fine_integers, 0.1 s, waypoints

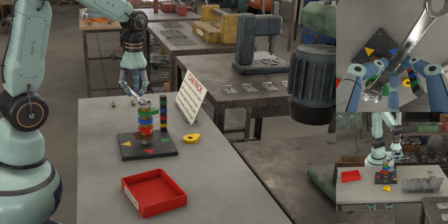R 314 165 177, -4 -1 -100, 96 28 -4, 25, tips 0 -15 148, 18 15 147, -18 15 147. Base. Camera 186 -1155 640, 17 91 -38, 98 -19 0
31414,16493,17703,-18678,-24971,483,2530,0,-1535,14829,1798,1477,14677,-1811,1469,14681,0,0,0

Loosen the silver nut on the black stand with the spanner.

30411,16043,17733,-17252,-25998,494,1037,0,535,13708,1524,175,14375,-1534,179,14377,32,15,-5
